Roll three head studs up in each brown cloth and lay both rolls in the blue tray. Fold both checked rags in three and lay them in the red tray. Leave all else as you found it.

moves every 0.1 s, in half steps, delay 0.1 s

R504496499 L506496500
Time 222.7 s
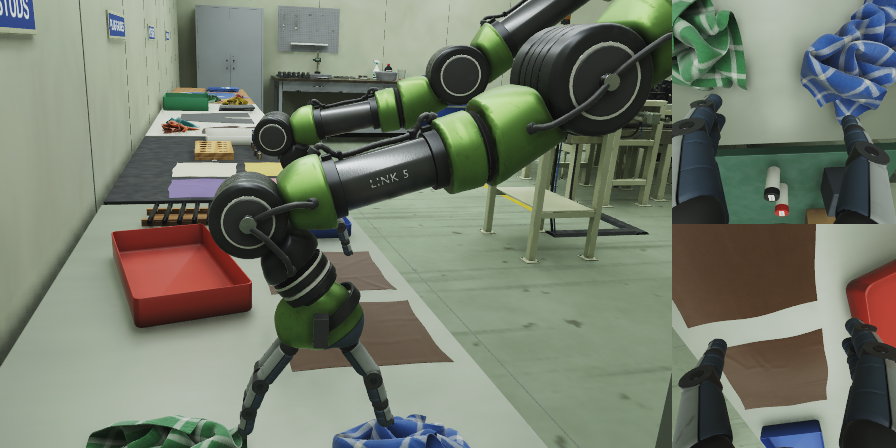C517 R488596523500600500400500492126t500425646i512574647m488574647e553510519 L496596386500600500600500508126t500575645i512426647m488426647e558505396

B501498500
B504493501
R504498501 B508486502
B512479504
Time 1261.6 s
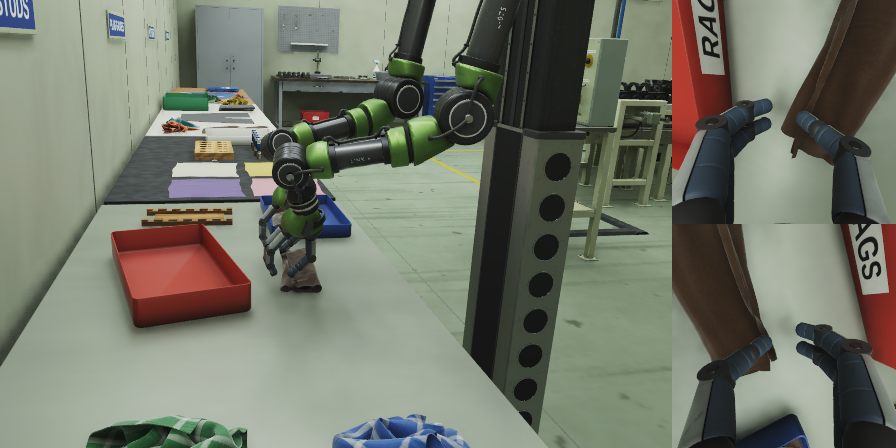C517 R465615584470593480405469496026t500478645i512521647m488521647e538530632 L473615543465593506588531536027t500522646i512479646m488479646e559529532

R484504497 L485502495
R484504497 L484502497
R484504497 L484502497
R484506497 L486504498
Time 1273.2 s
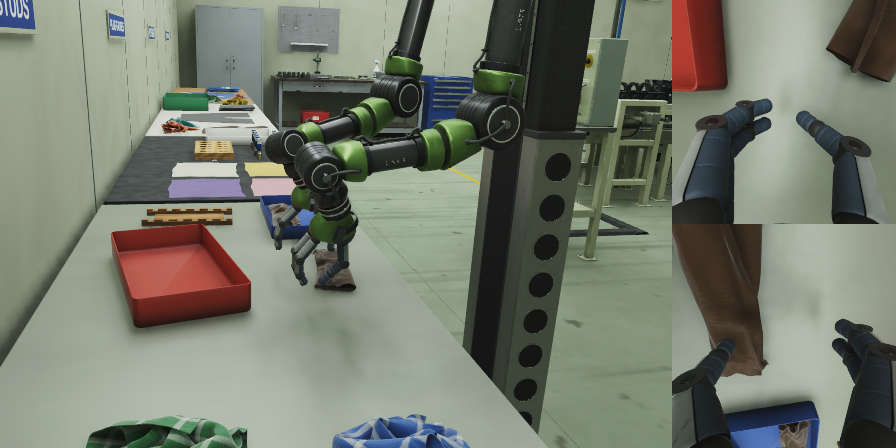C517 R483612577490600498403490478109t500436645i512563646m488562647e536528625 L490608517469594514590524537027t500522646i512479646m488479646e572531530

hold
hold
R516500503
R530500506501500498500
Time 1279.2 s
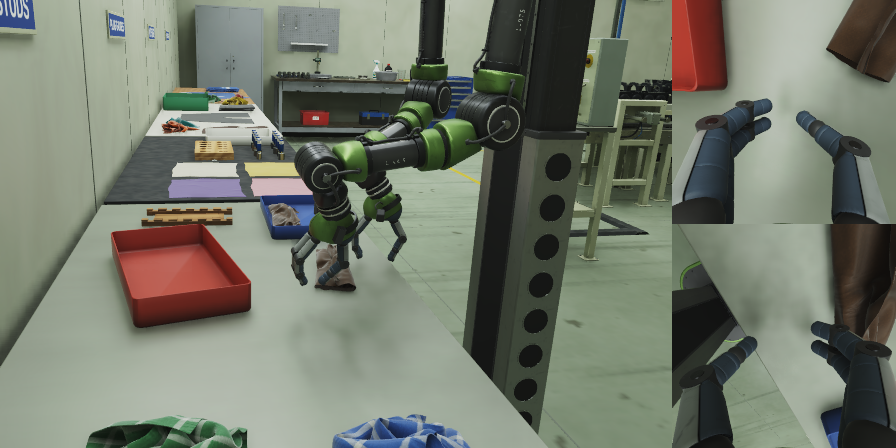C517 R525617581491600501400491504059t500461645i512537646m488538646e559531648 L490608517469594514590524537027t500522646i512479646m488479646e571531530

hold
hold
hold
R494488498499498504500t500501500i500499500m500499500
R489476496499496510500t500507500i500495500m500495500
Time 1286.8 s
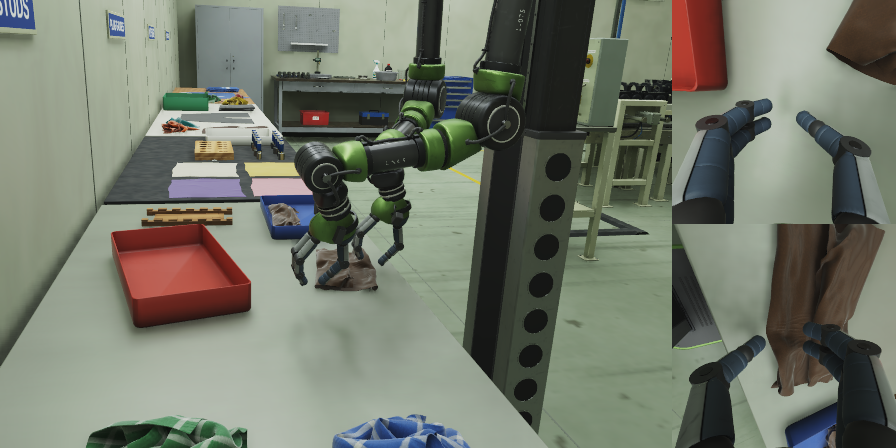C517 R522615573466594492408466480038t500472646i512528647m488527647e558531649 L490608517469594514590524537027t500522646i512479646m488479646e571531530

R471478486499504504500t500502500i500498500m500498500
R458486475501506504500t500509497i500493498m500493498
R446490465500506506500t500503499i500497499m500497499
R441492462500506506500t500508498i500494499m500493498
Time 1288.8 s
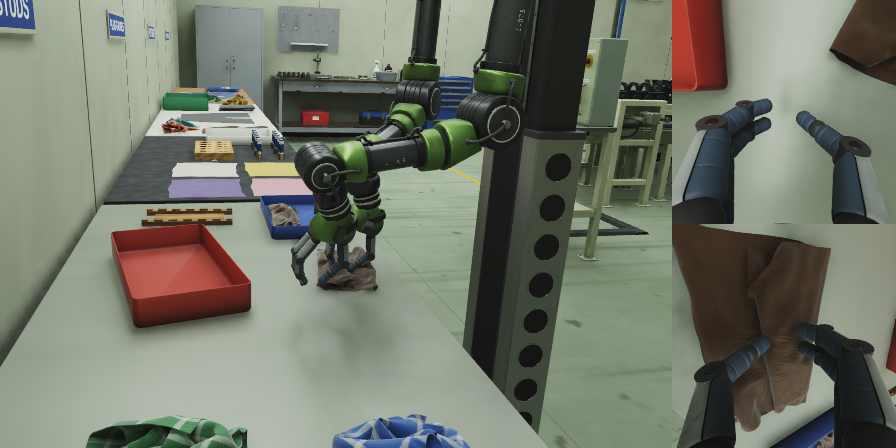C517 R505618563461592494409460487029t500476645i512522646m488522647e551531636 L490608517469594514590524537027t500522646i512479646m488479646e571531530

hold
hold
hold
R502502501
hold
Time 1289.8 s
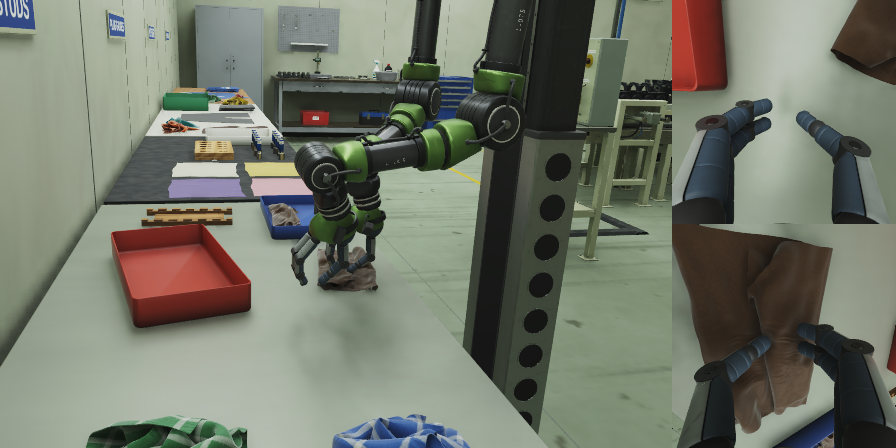C517 R505619563461592494409460487029t500476645i512522646m488522647e551531635 L490608517469594514590524537027t500522646i512479646m488479646e571531530

R513502504t500499501
R515500505t500498501
R515502505
R515502505t500497501
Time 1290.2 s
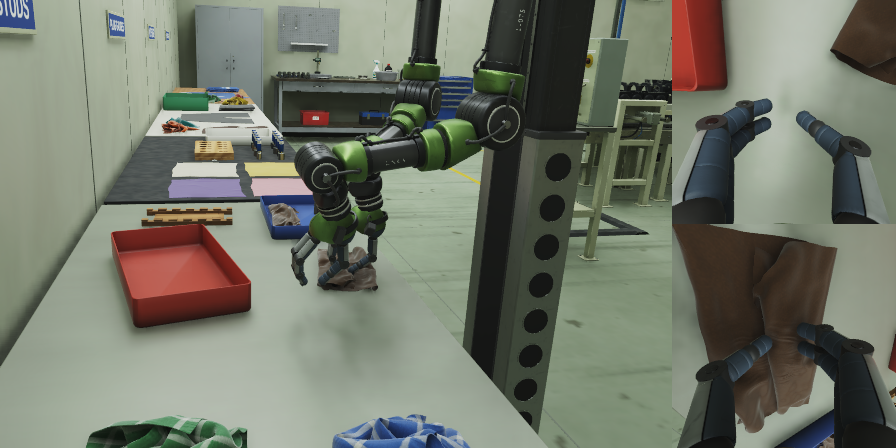C517 R507619564460592494409460487027t500478645i512522646m488522647e552531636 L490608517469594514590524537027t500522646i512479646m488479646e571531530

R515502505t500496501
R517502506
R517502506t500495501
R518502504t500494502
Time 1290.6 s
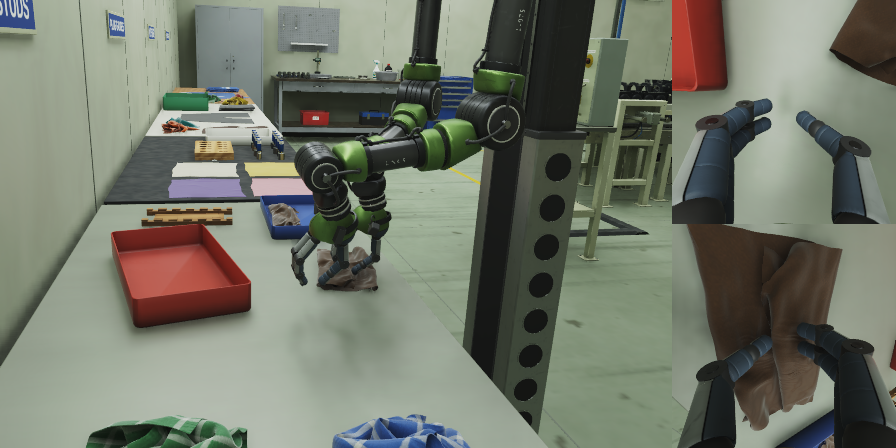C517 R509619564460592494409460487027t500478645i512522646m488522647e552531637 L490608517469594514590524537027t500522646i512479646m488479646e571531530

R518502504
R515502505
Rt500493502
hold
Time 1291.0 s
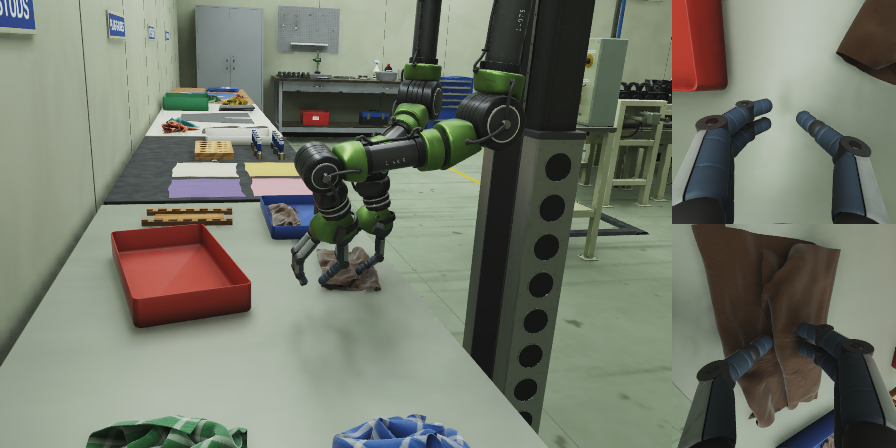C517 R511619564460592494409460487027t500478645i512522646m488522647e553531638 L490608517469594514590524537027t500522646i512479646m488479646e571531530

Rt500492501
hold
Rt500492501
Rt500492502
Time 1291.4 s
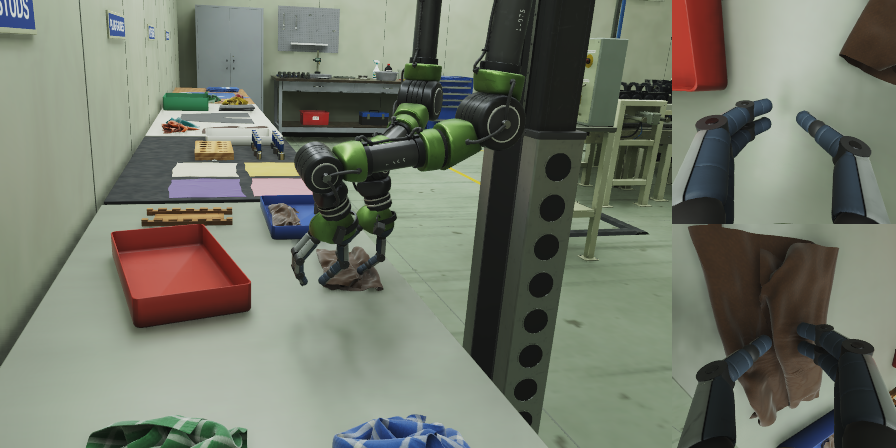C517 R511619564460592494409460487028t500477645i512522646m488522647e553531638 L490608517469594514590524537027t500522646i512479646m488479646e571531530

hold
R502496501t500502501i500495500m500495500
R503494503t500504500
R503488503t500505500i500495500m500495500
R501482503t500503500i500499500m500499500
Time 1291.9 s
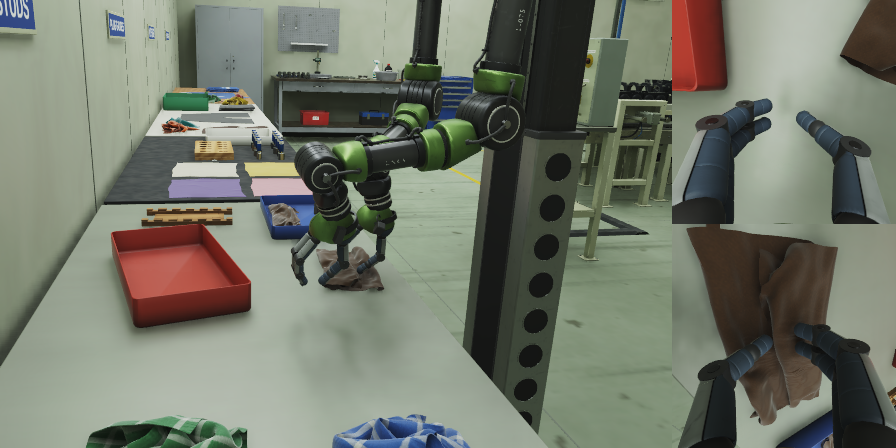C517 R512618564461592494409460487021t500480646i512518646m488518647e553531639 L490608517469594514590524537027t500522646i512479646m488479646e571531530

R504480499502498494500t500509497i500494498m500493498
R509482497502496486500t500516493i500487495m500487495
R520486492505494478500t500502500i500499500m500498500
R527490488504494474500t500504499i500496499m500496499
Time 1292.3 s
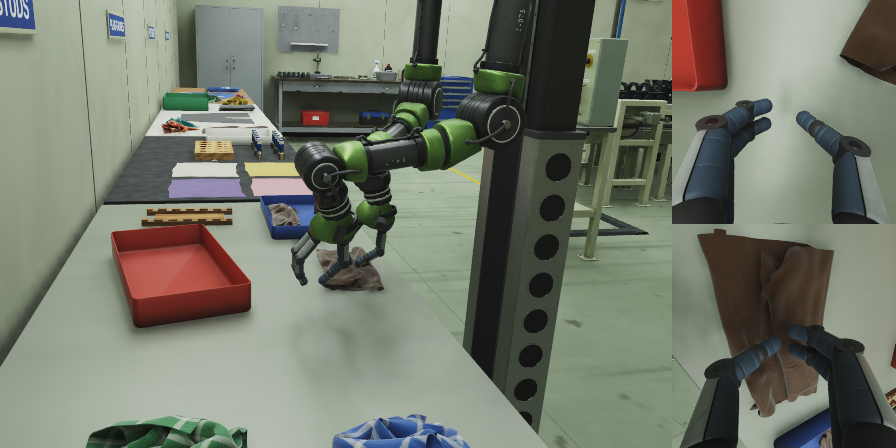C517 R512616564464593494408464485001t500491642i512510644m488510644e553531639 L490608517469594514590524537027t500522646i512479646m488479646e571531530

R532494485505494472500t500492504i500505503m500506503
R534494486506494470500m500504502
R531498489507494473500
R523498493505494478500
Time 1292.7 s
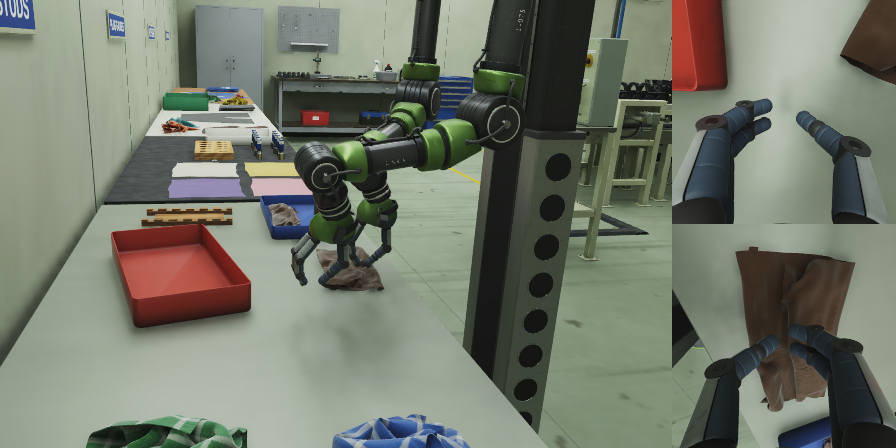C517 R518615562480598496404480481013t500484645i512514646m488514647e550531633 L490608517469594514590524537027t500522646i512479646m488479646e571531530

R515504499503496484500
R508510501502498488500
R506516502
R505522504503500492500
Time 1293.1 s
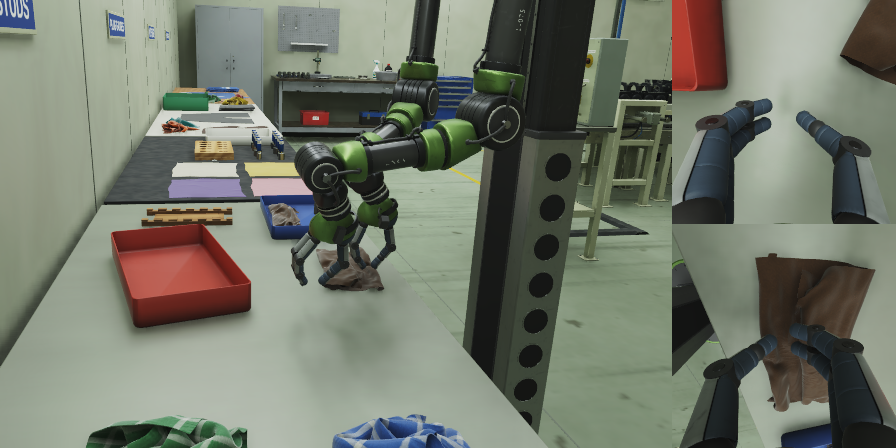C517 R520616561488599498403487479014t500484646i512515647m488515647e549531631 L490608517469594514590524537027t500522646i512479646m488479646e571531530

R504524501
R502522501501500496500
R502516501
R501510503499500497500
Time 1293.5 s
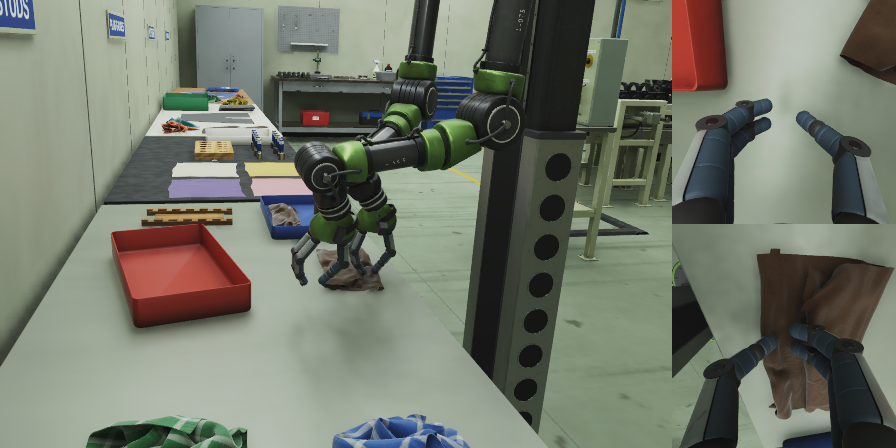C517 R520620561490600499403490479014t500484646i512515647m488515647e547530629 L490608517469594514590524537027t500522646i512479646m488479646e571531530

hold
hold
R502500501500500500500
hold
hold
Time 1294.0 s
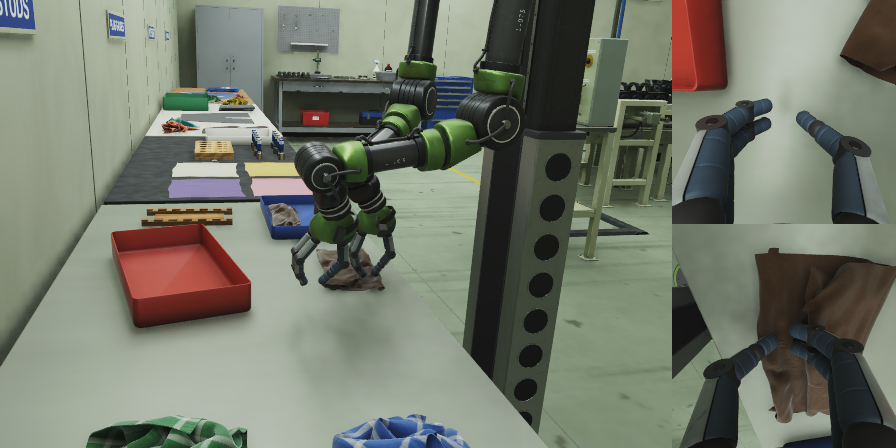C517 R520620561491600498403491479014t500484646i512515647m488515647e547530628 L490608517469594514590524537027t500522646i512479646m488479646e571531530

hold
R501502503
hold
R501504503
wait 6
Ri500509500m500509500
hold
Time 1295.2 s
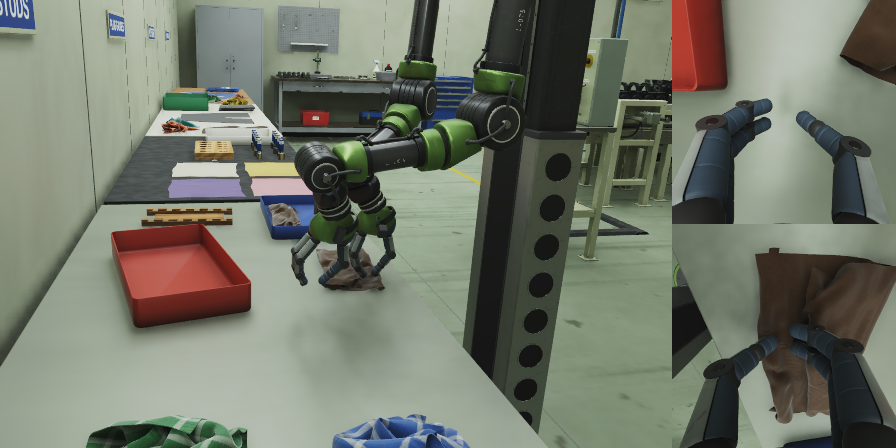C517 R520621561491600498403491479013t500484645i512515647m488515647e547530628 L490608517469594514590524537027t500522646i512479646m488479646e571531530

Ri500509500m500509500
Ri500510500m500510500
Ri500510500m500510500
hold
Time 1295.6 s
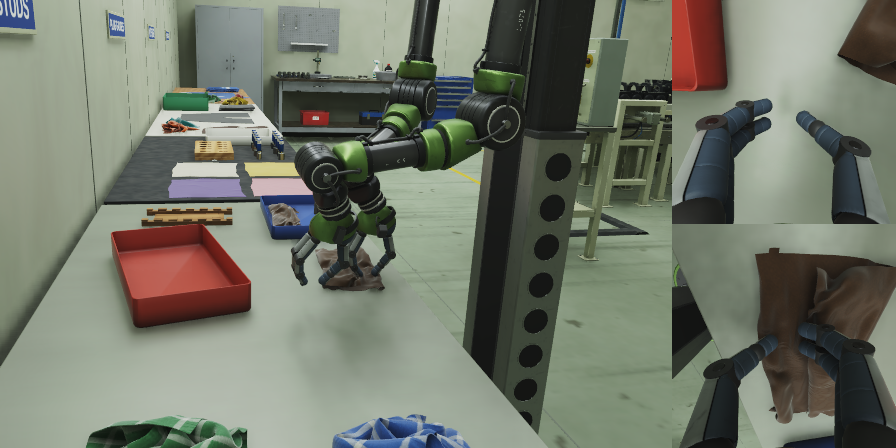C517 R520621561491600498403491479023t500484645i512525647m488525647e547530628 L490608517469594514590524537027t500522646i512479646m488479646e571531530

hold
hold
hold
hold
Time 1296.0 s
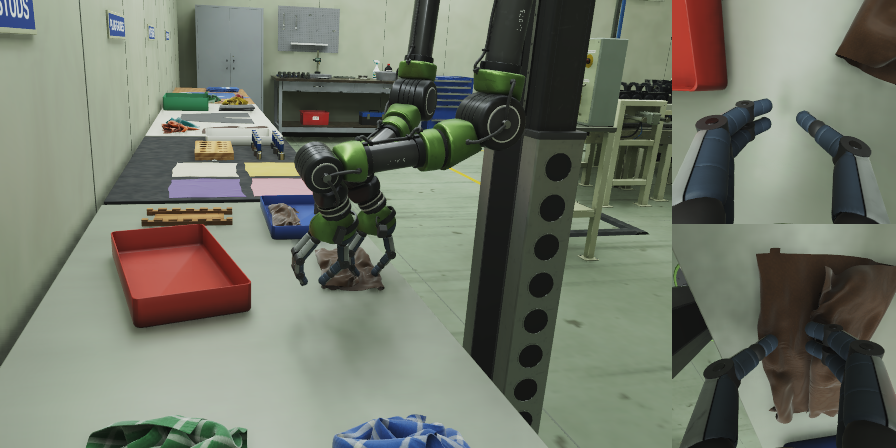C517 R520621561491600498403491479030t500484645i512531647m488532647e547530628 L490608517469594514590524537027t500522646i512479646m488479646e571531530

Ri500516501m500516501
hold
Ri500516500m500516500
Ri500510499m500511499
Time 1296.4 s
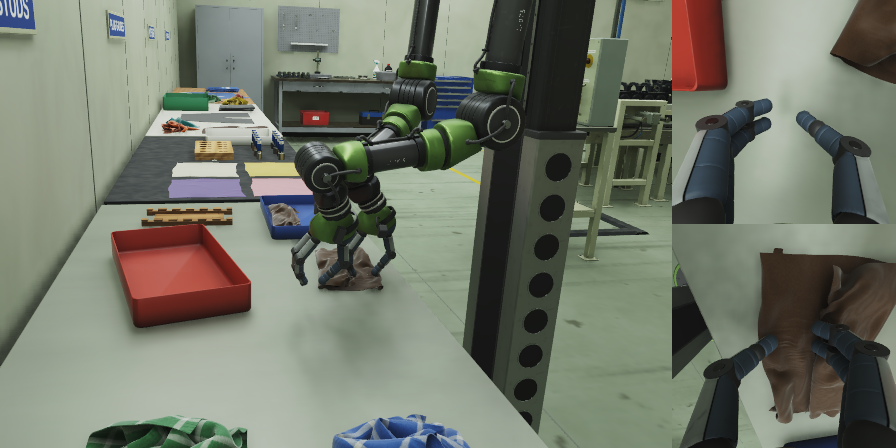C517 R520621561491600498403491479042t500485645i512544648m488543648e547530628 L490608517469594514590524537027t500522646i512479646m488479646e571531530

Rm500508499
hold
hold
hold
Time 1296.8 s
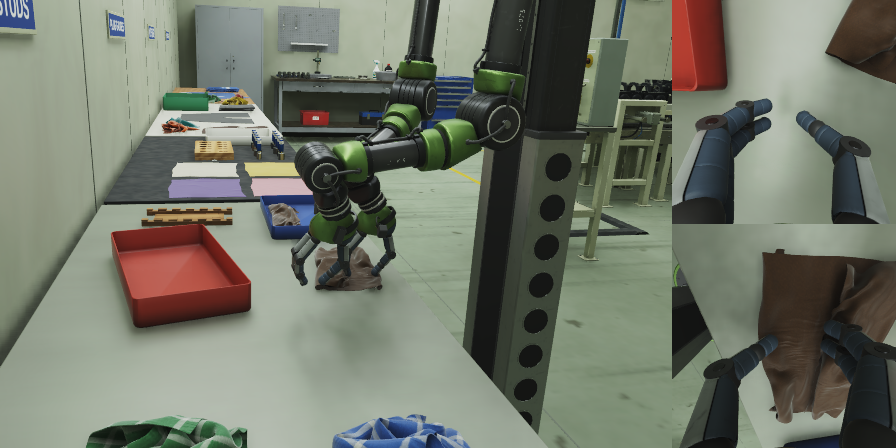C517 R520621561491600498403491479049t500485645i512551647m488549647e547530628 L490608517469594514590524537027t500522646i512479646m488479646e571531530

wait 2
R504496501t500498501i500498500m500498500
R506492502i500490500m500490500
R508486503i500488500m500489500
R507478504499500504500t500499500i500488500m500489500
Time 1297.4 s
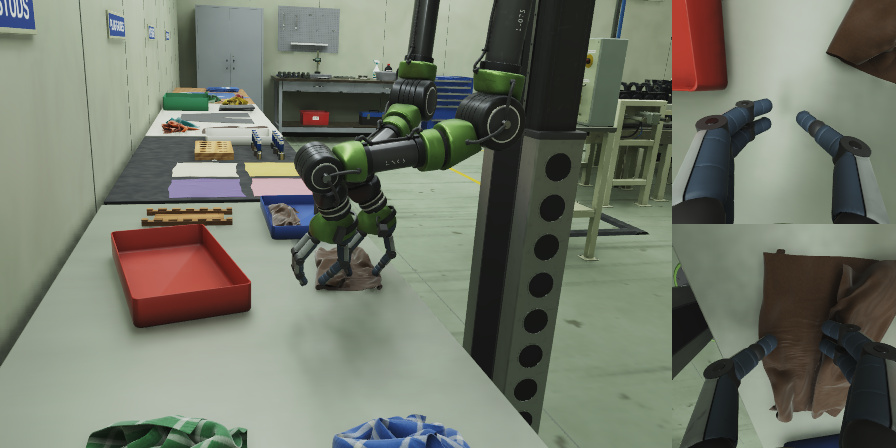C517 R521620562491600498403491479045t500483646i512546647m488545647e547530628 L490608517469594514590524537027t500522646i512479646m488479646e571531530

R500470506499502508500i500488500m500488500
R492466510498506514500i500488500m500488500
R480464515496508518500i500488500m500488500
R473464518495508522500i500488500m500487500
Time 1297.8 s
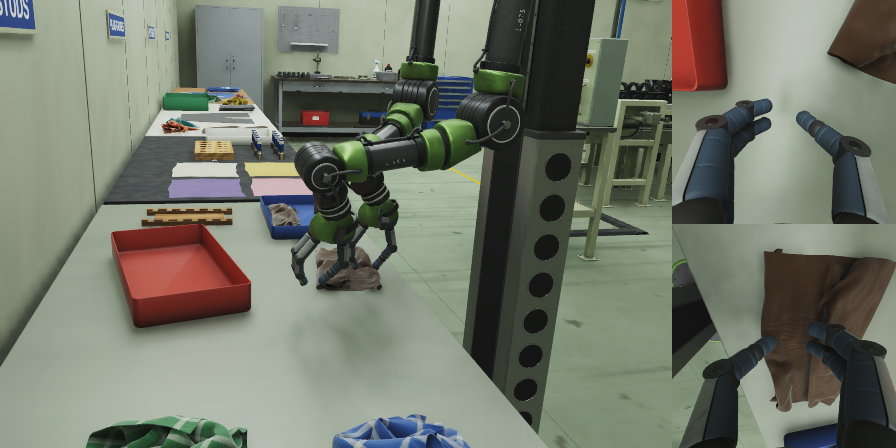C517 R520616562487599498403487480031t500483646i512532647m488531647e549531631 L490608517469594514590524537027t500522646i512479646m488479646e571531530

R466466520495508522500i500487500m500487500
R464470520495506522500t500504499i500497499m500497499
R463476517496506524500t500512495i500492497m500492497
R463482515496506524500t500501499i500498499m500498499
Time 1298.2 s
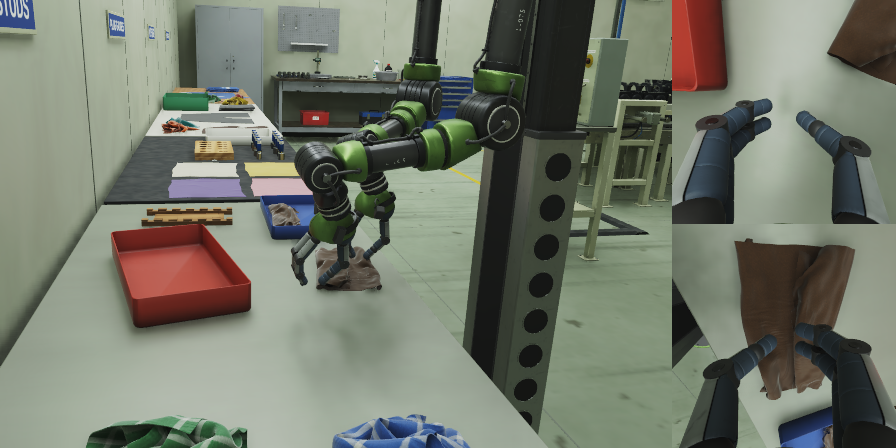C517 R515611565476597496404475485018t500485645i512521646m488520647e552531637 L490608517469594514590524537027t500522646i512479646m488479646e571531530

R462484513498506527500t500504498i500493499m500493499
R462486513498504527500t500507497i500491498m500490498
R460488512498504527500m500491497
R457490509495504528500t500492503i500502502m500503502
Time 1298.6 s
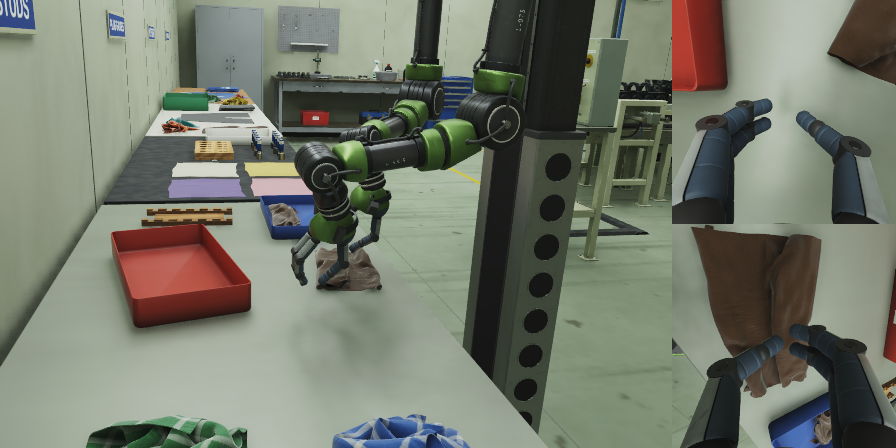C517 R508608567463593495408462488001t500493641i512513644m488511644e554531641 L490608517469594514590524537027t500522646i512479646m488479646e571531530

R455492508496504526500m500507503
R455494508498504527500t500489504
R460496506497504522500
R469496505498504518500
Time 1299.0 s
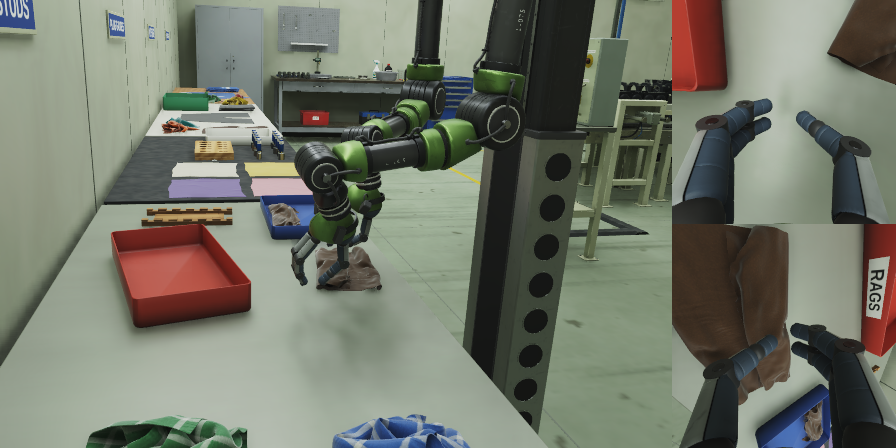C517 R500607568449586495415449491015t500483645i512516647m488516647e555531643 L490608517469594514590524537027t500522646i512479646m488479646e571531530

R480498504498502512500
hold
hold
hold
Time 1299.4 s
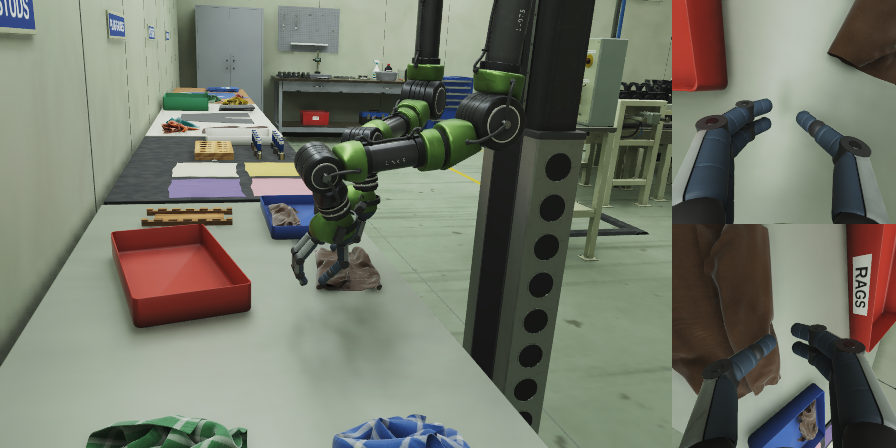C517 R497607569445583495417444492016t500483645i512516647m488516647e555531643 L490608517469594514590524537027t500522646i512479646m488479646e571531530

hold
R512500502501500496500
R522500503502500488500
R536502506501500477500
R546504507502500469500
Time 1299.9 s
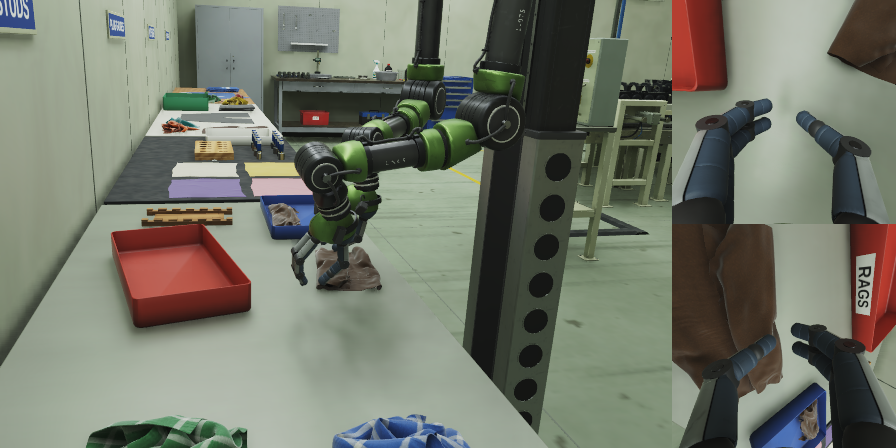C517 R499607569447585495416447492016t500483645i512516647m488516647e556531643 L490608517469594514590524537027t500522646i512479646m488479646e571531530

R550508508503500465500
R550510508504500463500
R546512509504500463500
R542514507504500463500
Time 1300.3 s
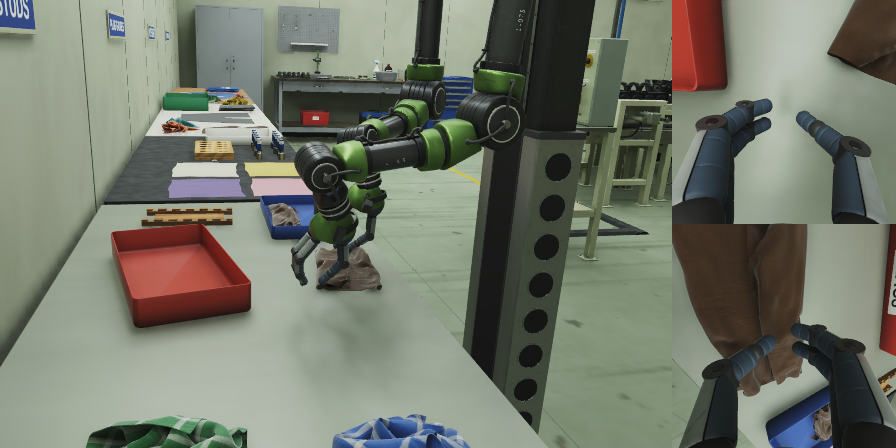C517 R508609570466594497407465491016t500483645i512516647m488516647e555531642 L490608517469594514590524537027t500522646i512479646m488479646e571531530

R539516509502500469500
R537520508502500473500
R534522507503502478500
R528524505502502482500
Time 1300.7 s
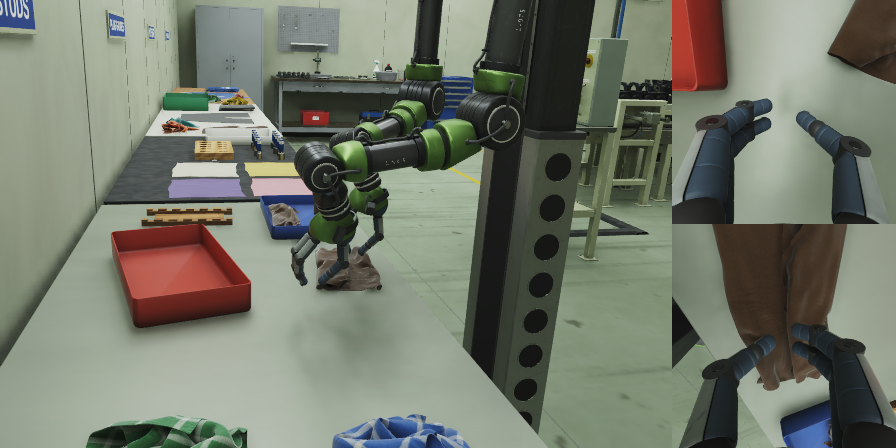C517 R514612571481598498402481491016t500483645i512516647m488516647e554531640 L490608517469594514590524537027t500522646i512479646m488479646e571531530

R522524505501500484500
R513524504501500485500
R508524503502500488500
R504522501501500492500
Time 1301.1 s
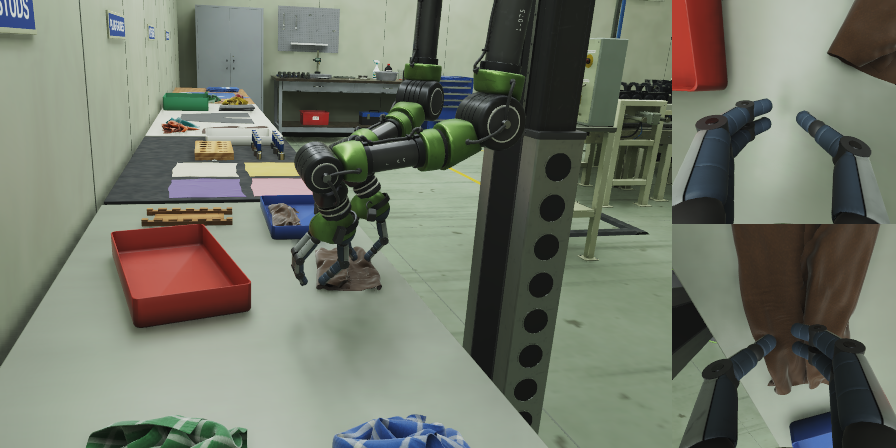C517 R516615572488599499401488491016t500483645i512516647m488516647e553531638 L490608517469594514590524537027t500522646i512479646m488479646e571531530

R502522501500500494500
R501520503
R501518503
R502512501501500498500
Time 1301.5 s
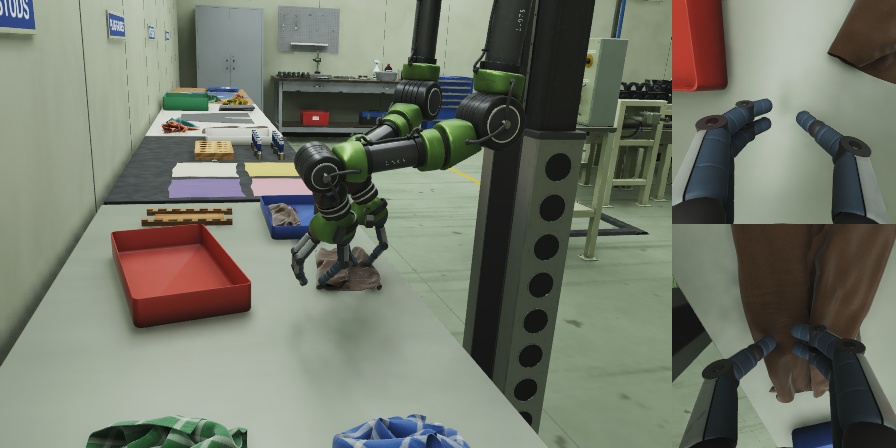C517 R516619572492600499401492491016t500483645i512516647m488516647e551531636 L490608517469594514590524537027t500522646i512479646m488479646e571531530

R502508501
hold
hold
hold
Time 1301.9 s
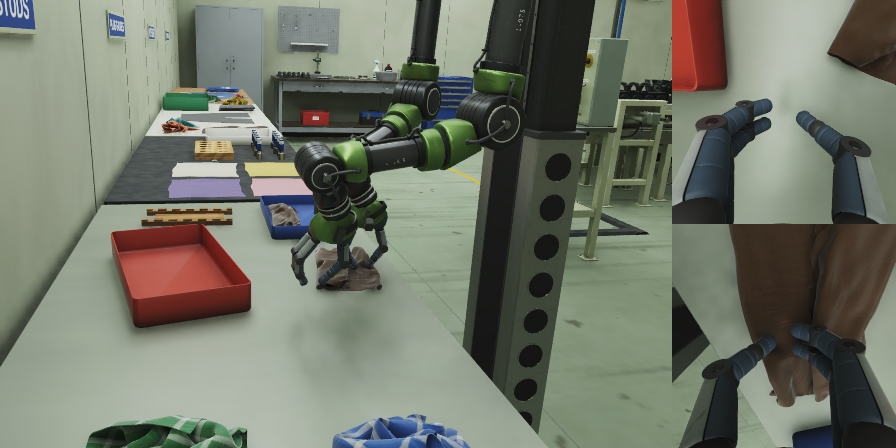C517 R516620572492600500401492491016t500483645i512516647m488516647e550531635 L490608517469594514590524537027t500522646i512479646m488479646e571531530

hold
R502502501
R502504501
R502506501
R501506503
R501508503
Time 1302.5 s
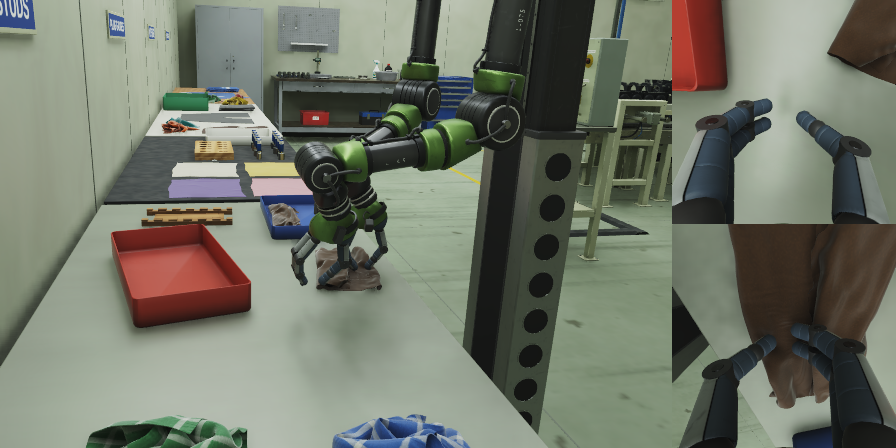C517 R516621572492600499401492491016t500483645i512516647m488516647e550531635 L490608517469594514590524537027t500522646i512479646m488479646e571531530

hold
R499504502
hold
hold
Rt500498501
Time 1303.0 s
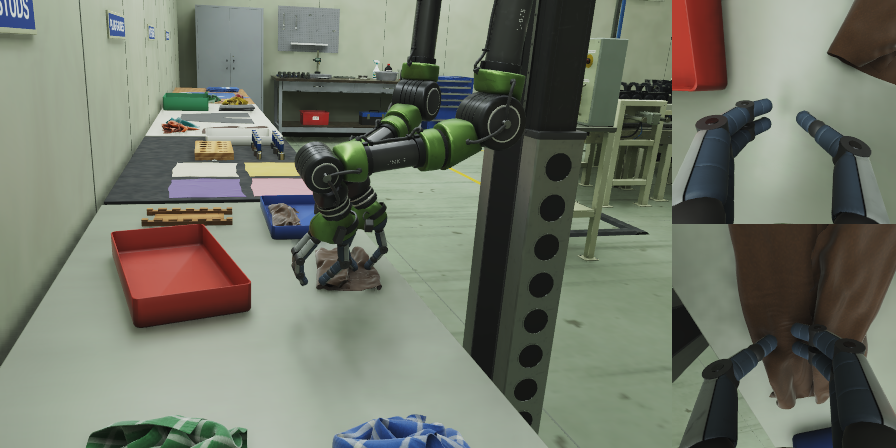C517 R516621572493600499401493491015t500484645i512516647m488516647e550531635 L490608517469594514590524537027t500522646i512479646m488479646e571531530

hold
hold
Ri500510500m500509500
Ri500514502m500514502
Ri500514502m500514502
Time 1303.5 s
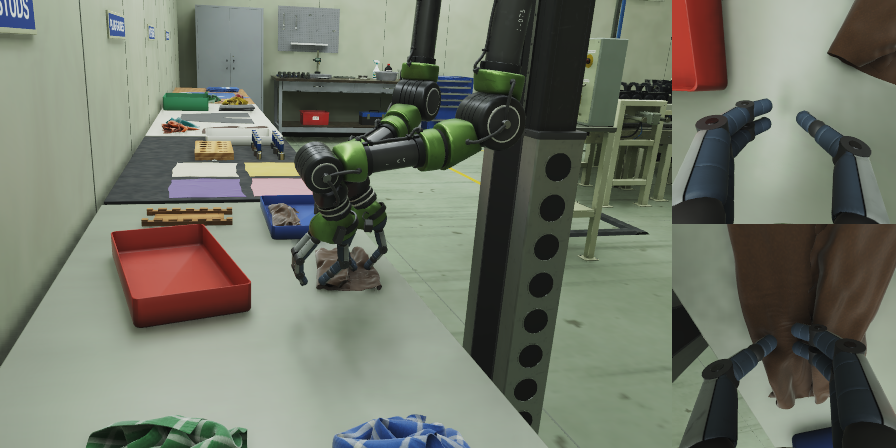C517 R516621572493600499401493491020t500484645i512521647m488520647e550531635 L490608517469594514590524537027t500522646i512479646m488479646e571531530

Ri500514501m500514501
Ri500513500m500513500
Ri500512499m500512499
Ri500512499m500512499
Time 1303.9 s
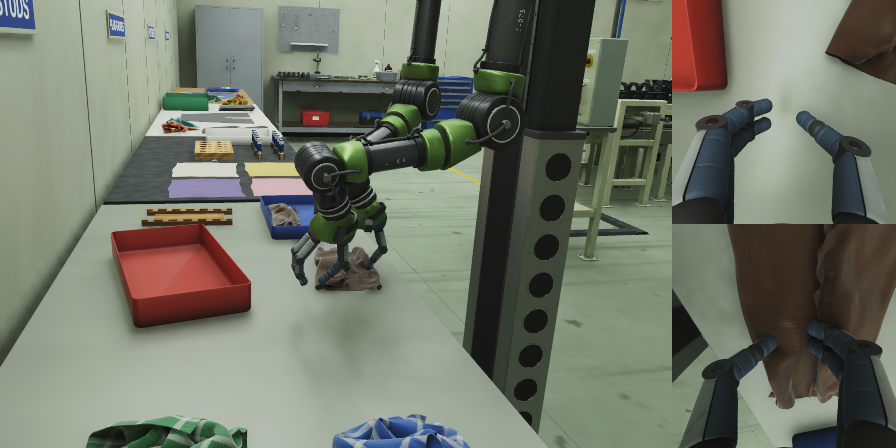C517 R516621572493600499401493491034t500484645i512535648m488535648e550531635 L490608517469594514590524537027t500522646i512479646m488479646e571531530

Ri500512499m500512499
Ri500510499m500510499
hold
hold
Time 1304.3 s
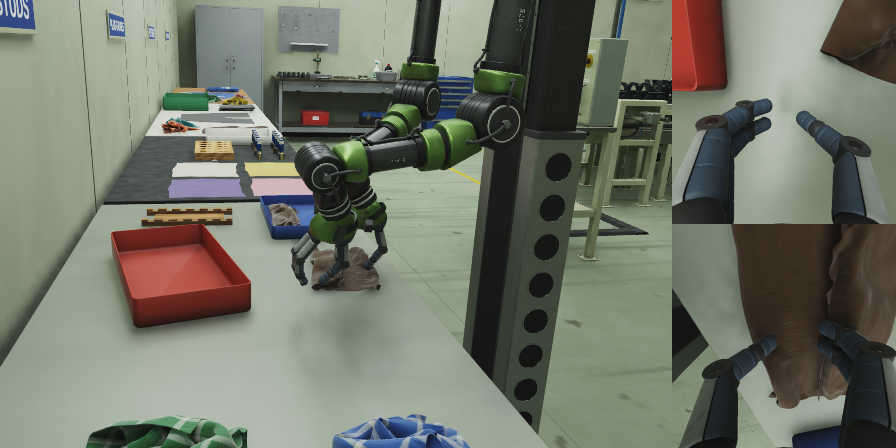C517 R516621572493600499401493491046t500484645i512547647m488547647e550531635 L490608517469594514590524537027t500522646i512479646m488479646e571531530

hold
hold
Ri500509500m500509500
Ri500506501m500506501
Ri500505501m500505501
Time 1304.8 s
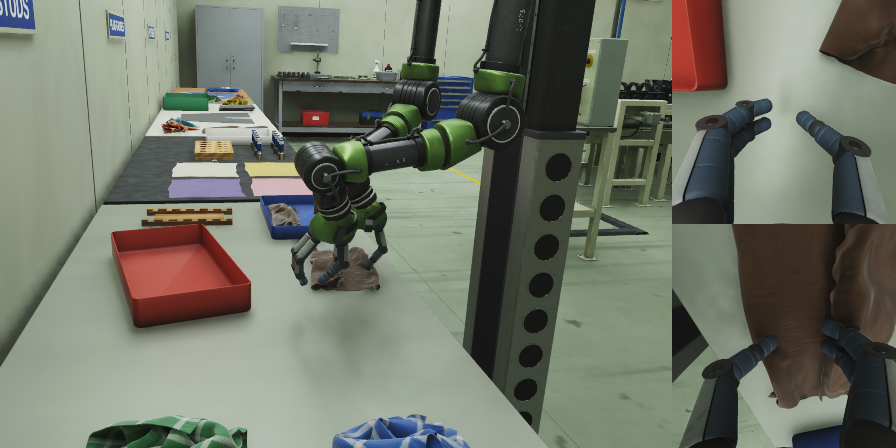C517 R516621572493600499401493491051t500484645i512552647m488552647e550531635 L490608517469594514590524537027t500522646i512479646m488479646e571531530

Ri500505501m500505501
Ri500506500m500506500
Ri500506500m500506500
Ri500506500m500506500
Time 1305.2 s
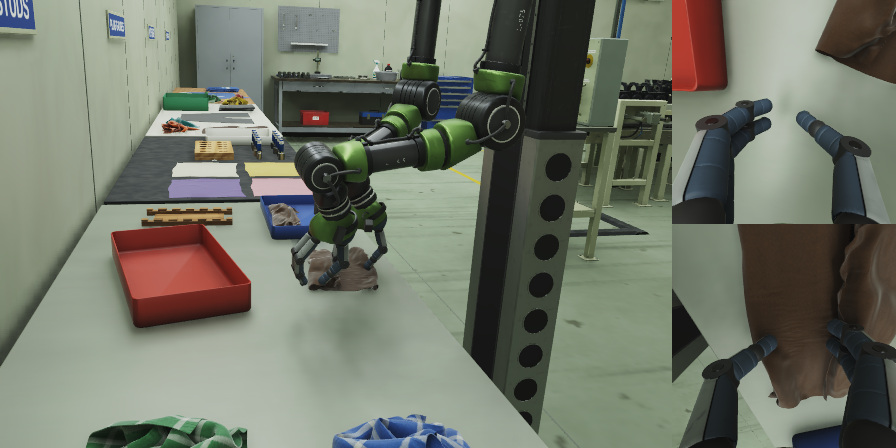C517 R516621572493600499401493491055t500484645i512556648m488557648e550531635 L490608517469594514590524537027t500522646i512479646m488479646e571531530

Ri500506500m500506500
Ri500506500m500506500
Ri500506499m500507499
Ri500507499m500507499
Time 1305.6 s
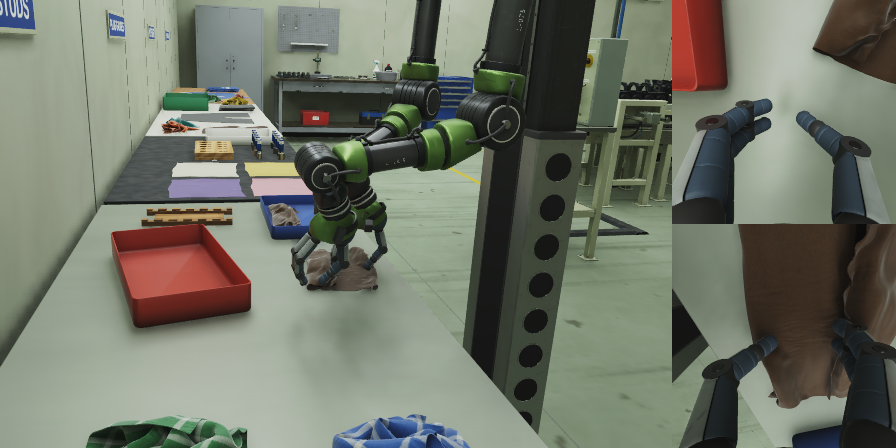C517 R516621572493600499401493491062t500484645i512562649m488564649e550531635 L490608517469594514590524537027t500522646i512479646m488479646e571531530

Ri500507499m500507499
Ri500506499m500507498
Ri500506499m500506499
Ri500506499m500504499
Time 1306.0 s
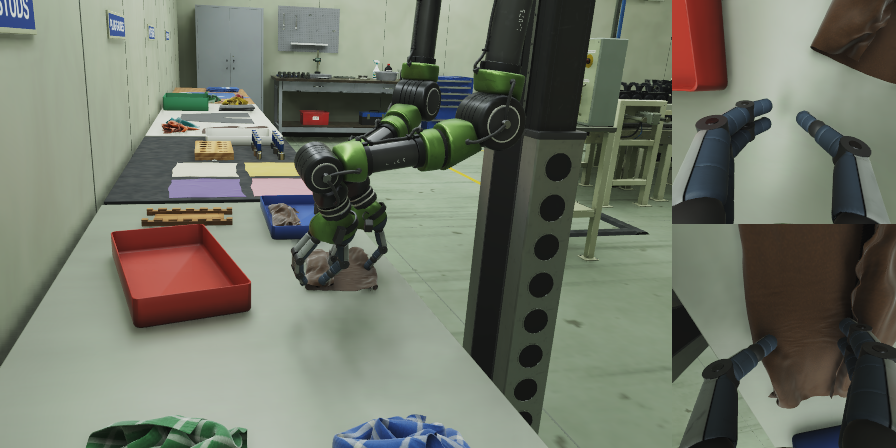C517 R516621572493600499401493491068t500484645i512568648m488570648e550531635 L490608517469594514590524537027t500522646i512479646m488479646e571531530

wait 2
Ri500502499
hold
Ri500512494m500510495
hold
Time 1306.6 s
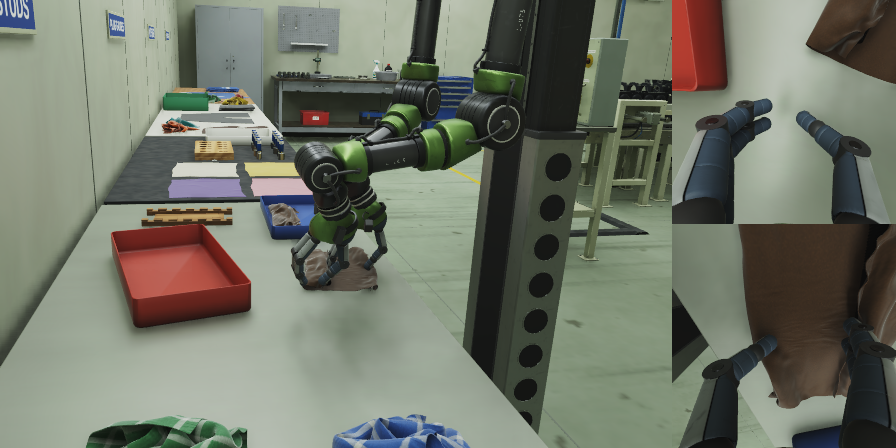C517 R516621572493600499401493491072t500484645i512572648m488573647e550531635 L490608517469594514590524537027t500522646i512479646m488479646e571531530

hold
Ri500506497
Ri500502499m500502499
hold
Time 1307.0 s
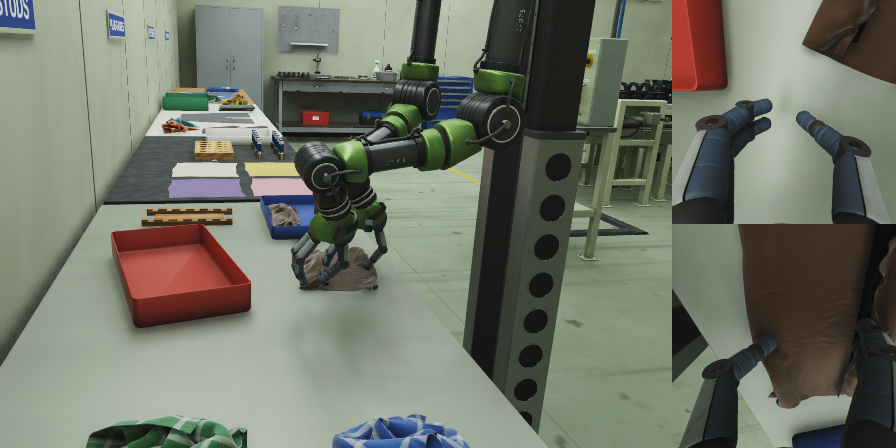C517 R516621572493600499401493491082t500484645i512584642m488582643e550531635 L490608517469594514590524537027t500522646i512479646m488479646e571531530

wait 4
Ri500490504m500489504
Ri500491504m500490504
Ri500486505m500486505
Ri500483506m500488504
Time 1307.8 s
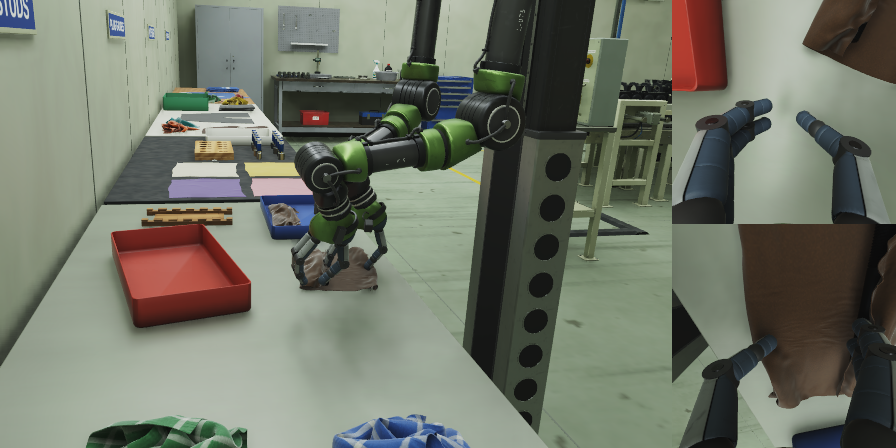C517 R516621572493600499401493491075t500483645i512576645m488574646e550531635 L490608517469594514590524537027t500522646i512479646m488479646e571531530

Ri500488504m500490503
Ri500492501m500492501
Rm500494501
Ri500497499m500495500
